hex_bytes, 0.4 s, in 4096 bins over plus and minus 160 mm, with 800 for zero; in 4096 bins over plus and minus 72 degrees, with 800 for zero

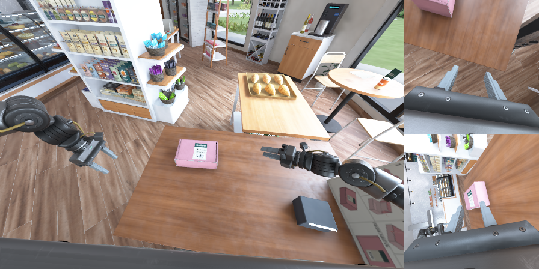R 296 520 372, -71 41 57, 48 88 -4, 37. L -391 501 297, 34 94 -3, -7 0 -100, 60. Base. Camera 733, 0 73 68, 100 0 0

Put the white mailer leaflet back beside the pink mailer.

ACD92644F7767B5747953800800800800800800745800800800
